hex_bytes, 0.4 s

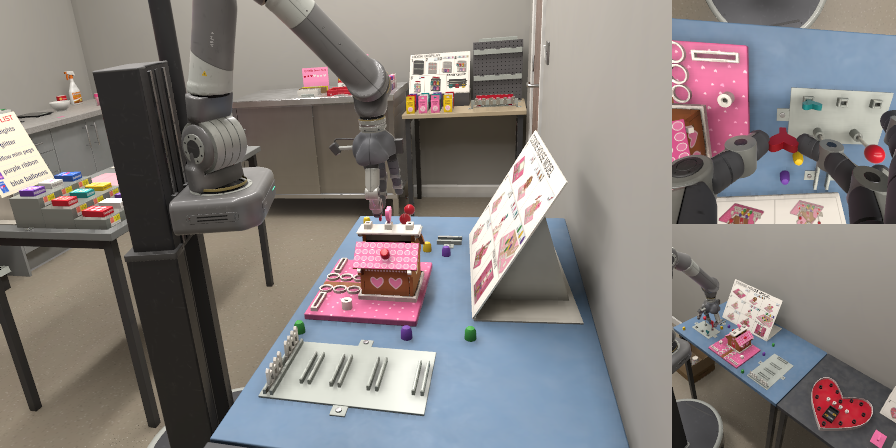R 66 412 1235, 2 100 4, 26 -4 96, 24, tips 0 -26 175, 30 100 174, 0 22 177, -30 103 173. Base. Camera 546, -3 34 94, 100 9 0

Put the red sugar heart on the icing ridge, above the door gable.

7973CF5D882280D816F088008008008007F080780080080080082D7E5800800800
